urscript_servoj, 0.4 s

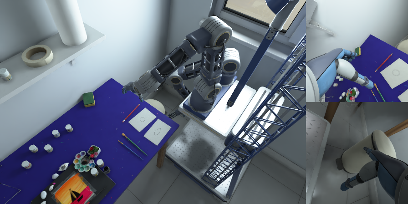R joints -30 117 -1 101 -14 -69 -13, 374 9 318, -4 -6 -100, 60 80 -7, 81, tips 13 -11 103, 23 122 80, 4 130 85, -15 123 81. L joints 65 6 -3 116 45 52 -95, 446 458 1013, 0 0 -100, -100 0 0, 81, tips 13 10 103, 18 -89 104, 3 -89 105, -11 -90 102. Torso joints 445. Camera 2 882 1796, 36 -47 -81, -77 -64 3
servoj([-0.5242, 2.0344, -0.0260, 1.7557, -0.2411, -1.2015, -0.2346]) # right
rq_move(0) # right
set_thumb([0.013, -0.011, 0.103]) # right
set_index([0.023, 0.122, 0.080]) # right
set_middle([0.004, 0.130, 0.085]) # right
set_ring([-0.015, 0.123, 0.081]) # right
servoj([1.1334, 0.0994, -0.0481, 2.0309, 0.7903, 0.9072, -1.6514]) # left
rq_move(0) # left
set_thumb([0.013, 0.010, 0.103]) # left
set_index([0.018, -0.089, 0.104]) # left
set_middle([0.003, -0.089, 0.105]) # left
set_ring([-0.011, -0.090, 0.102]) # left
set_torso([0.445])

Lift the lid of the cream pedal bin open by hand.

servoj([-0.5176, 1.9656, -0.0266, 1.7576, -0.2491, -1.1358, -0.2148]) # right
set_thumb([0.013, -0.010, 0.103]) # right
set_middle([0.004, 0.131, 0.083]) # right
set_ring([-0.015, 0.124, 0.079]) # right
servoj([1.1125, 0.1197, -0.0360, 2.0356, 0.8226, 0.8468, -1.6228]) # left
